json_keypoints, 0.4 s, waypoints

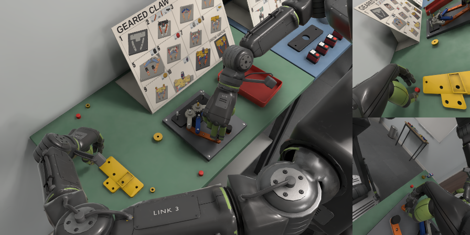R 309 20 59, -4 7 -100, -35 93 8, 8, tips 15 35 124, 23 59 125, 5 58 125, -10 43 56, -22 42 50. L 518 324 36, -2 0 -100, -50 86 1, 22, tips 15 -28 124, 24 -65 125, 6 -66 125, -10 -40 66, -21 -39 60. Base. Camera 16 492 915, 40 -40 -82, -70 -71 0
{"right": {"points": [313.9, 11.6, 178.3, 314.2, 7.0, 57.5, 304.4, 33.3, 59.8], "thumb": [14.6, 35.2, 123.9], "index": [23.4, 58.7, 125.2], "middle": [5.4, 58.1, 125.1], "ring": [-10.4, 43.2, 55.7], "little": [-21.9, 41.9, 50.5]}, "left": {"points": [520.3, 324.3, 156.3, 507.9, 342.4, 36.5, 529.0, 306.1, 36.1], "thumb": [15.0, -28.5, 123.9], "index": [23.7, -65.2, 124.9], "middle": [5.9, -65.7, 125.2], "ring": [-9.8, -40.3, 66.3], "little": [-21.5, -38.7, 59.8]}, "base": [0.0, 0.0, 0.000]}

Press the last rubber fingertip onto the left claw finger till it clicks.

{"right": {"points": [313.9, 11.1, 172.2, 312.8, 10.8, 51.8, 305.8, 29.5, 53.5], "thumb": [14.4, 50.3, 118.9], "index": [21.9, 50.4, 122.3], "middle": [5.5, 51.2, 121.4], "ring": [-10.6, 43.5, 55.5], "little": [-21.5, 41.9, 50.4]}, "left": {"points": [520.2, 324.2, 156.0, 508.7, 342.6, 36.2, 529.2, 306.8, 35.8], "thumb": [15.2, -28.3, 123.9], "index": [23.6, -64.9, 124.9], "middle": [5.9, -65.3, 125.1], "ring": [-9.9, -40.1, 65.4], "little": [-21.2, -38.7, 59.8]}, "base": [-0.1, -0.2, 0.000]}
